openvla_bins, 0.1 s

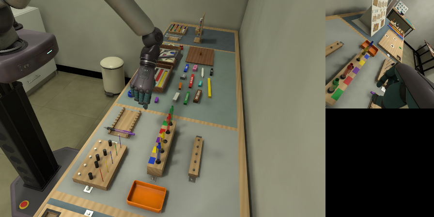R -59 -18 785, -6 77 64, -22 61 -76, 8, tips 15 31 125, 16 63 125, 7 44 74, -10 40 66, -22 39 59. Base. Camera 649, 5 -76 -64

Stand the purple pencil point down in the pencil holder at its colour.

113 137 131 131 122 136 19 128 128 128 128 128 128 128 128 128 128 128 128 128 128 128 128 128 128
